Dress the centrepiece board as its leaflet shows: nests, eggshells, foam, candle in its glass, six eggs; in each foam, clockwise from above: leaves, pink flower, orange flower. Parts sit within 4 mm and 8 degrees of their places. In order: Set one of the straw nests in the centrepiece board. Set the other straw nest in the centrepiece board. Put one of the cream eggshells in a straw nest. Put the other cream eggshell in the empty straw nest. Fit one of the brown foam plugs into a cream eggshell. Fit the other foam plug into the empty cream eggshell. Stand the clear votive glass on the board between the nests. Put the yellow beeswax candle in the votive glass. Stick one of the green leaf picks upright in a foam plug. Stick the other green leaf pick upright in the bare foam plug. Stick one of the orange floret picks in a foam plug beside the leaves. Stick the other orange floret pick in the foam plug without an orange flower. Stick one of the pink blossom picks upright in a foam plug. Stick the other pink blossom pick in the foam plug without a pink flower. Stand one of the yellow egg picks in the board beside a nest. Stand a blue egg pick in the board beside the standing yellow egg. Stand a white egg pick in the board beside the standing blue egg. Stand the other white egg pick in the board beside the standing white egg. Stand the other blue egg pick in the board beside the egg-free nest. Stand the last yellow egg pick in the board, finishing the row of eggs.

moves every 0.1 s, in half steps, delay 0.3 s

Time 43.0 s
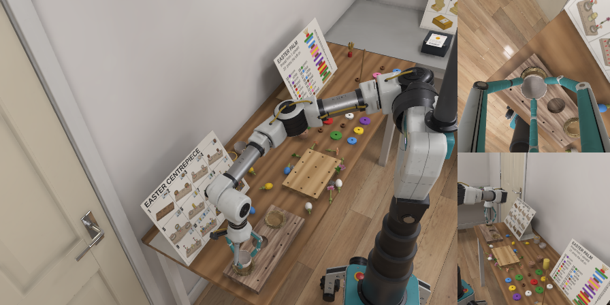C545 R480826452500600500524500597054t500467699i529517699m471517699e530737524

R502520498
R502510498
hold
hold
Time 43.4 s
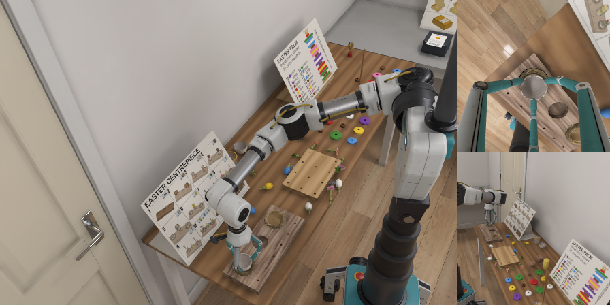C545 R480832452501600500524500597054t500467699i529517699m471517699e530739522

hold
Rt500502500i498498500m503499500
Rt500501500i500500501m500500501
Rt500499500i501501500m499500500
Rt500498500i501501500m498501500
Rt500497500i502501499m498501499
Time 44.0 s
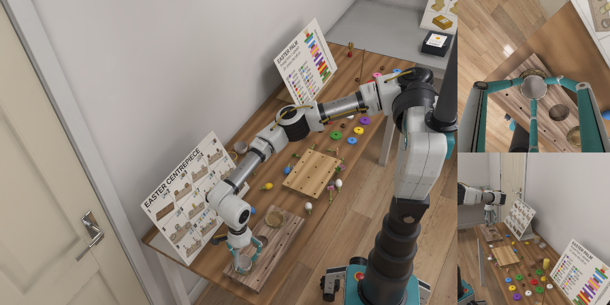C545 R480833452501600500524500597056t500466699i530517700m470517700e531740522

Rt500497500i503501500m498502500
Rt500496500i504502500m496502500
hold
Rt500497500
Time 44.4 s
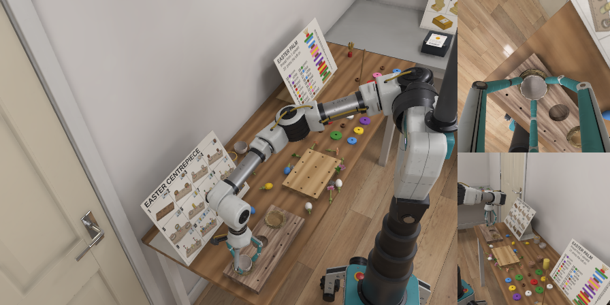C545 R480833452501600500524500597061t500463699i532518699m468518699e531740522

hold
R502488498
R502470500
R502454498
R502448500
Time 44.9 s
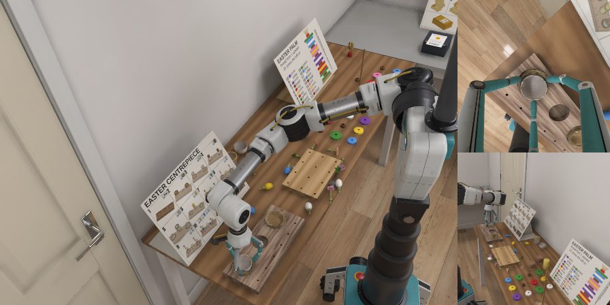C545 R480833452501600500524500597067t500460699i534520700m465520700e531740522

R502456498
hold
hold
R502498500
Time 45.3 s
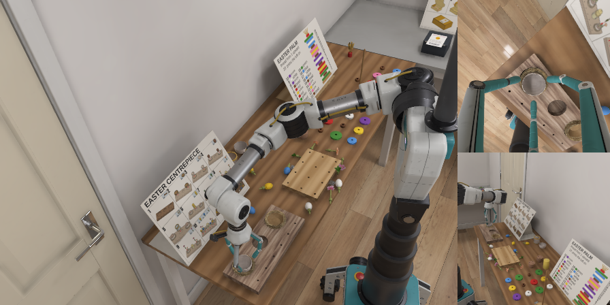C545 R480825452500600500524500597067t500460699i534520700m465520700e529736524

hold
hold
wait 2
R506480501t500497501i503502500m497502500
R517460503
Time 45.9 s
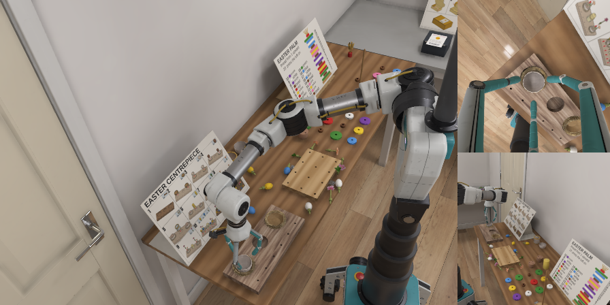C545 R480824452501600500524500597067t500460699i534520700m465520700e529735524

R544436517500498500500t500498500
R569428535500496500500
R574432572502494500500
R565446606502494500500
R548462636502494498500
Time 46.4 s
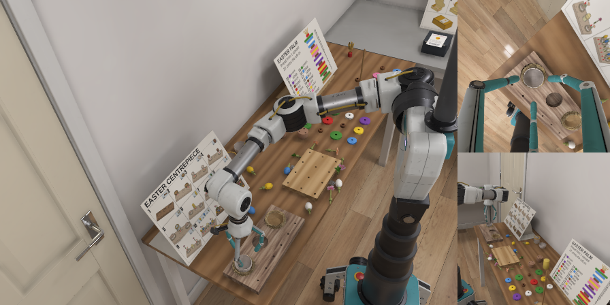C545 R484816454500600500524500597073t500457700i537521700m463521700e529730532

R534476648500492498500
R521484653500492498500
R515490652500490498500
R509494653502490498500
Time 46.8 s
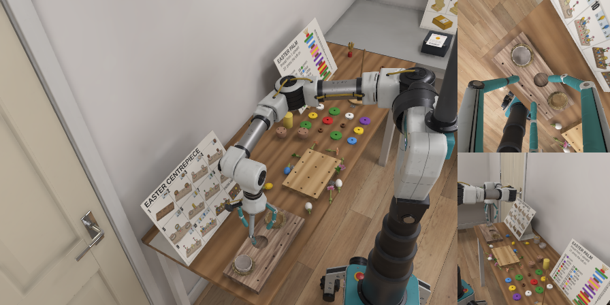C545 R495807477500600500519500598073t500457699i537522700m463521700e535726556

R506496651502490500500
R502498652502490500500
R502498652502488500500
R498500653502488500500e579486581
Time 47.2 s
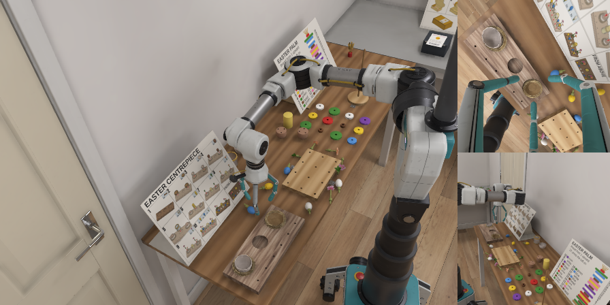C545 R497806505500600500513500599073t500457699i537522700m463521700e547724578

R496502653502490500500
R495504653500490500500
R490506652500490500500
R486508651500490500500
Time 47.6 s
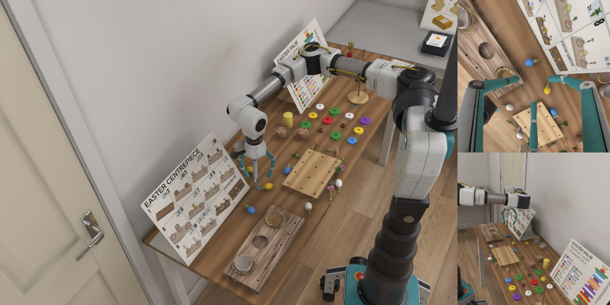C545 R497806533500600500506500600073t500457699i537522700m463521700e561722593

R482512649502490500500
R473518649502490500500
R465526646502492502500
R456534640502492502500
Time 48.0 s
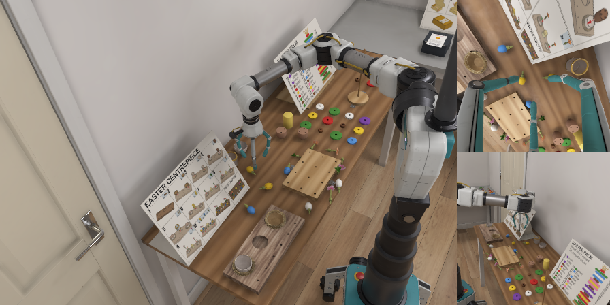C545 R495808557500600499501501600073t500457699i537522700m463521700e572722601

R448542633502492502500
R449552615
R457560593502496502500
R474560557
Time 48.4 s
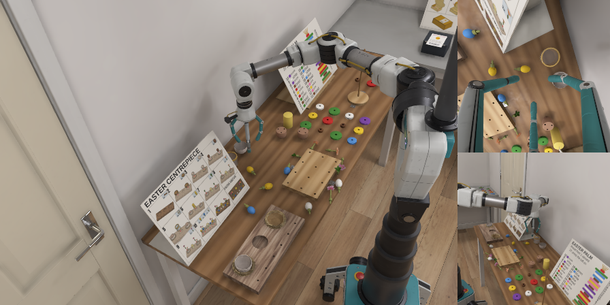C545 R487814587500600500495500600073t500457699i537522700m463522700e573724601

R488552526
R499532506
R502514498
hold
